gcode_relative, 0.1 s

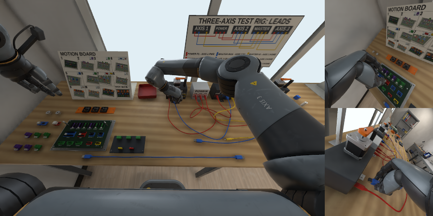R 590 -71 52, 4 -6 -100, -7 -100 5, 8, tips 14 35 123, 25 59 125, 6 58 126, -14 43 56. L 423 402 282, -2 -25 -97, -41 -88 24, 20, tips 16 -28 124, 25 -65 124, 6 -65 124, -13 -41 66. Base. Camera 127 2 558, 62 0 -78, 1 -100 0

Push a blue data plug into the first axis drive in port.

T1 G91 G1 X-15.6 Y-0.5 Z5.1 A0.0 B0.0 C0.0 S0.0
T1 M100 (thumb) 0.3 1.8 -0.9
T1 M100 (index) 0.0 -0.9 0.0
T1 M100 (middle) 0.0 -1.1 0.0
T2 G91 G1 X0.5 Y-0.2 Z-0.1
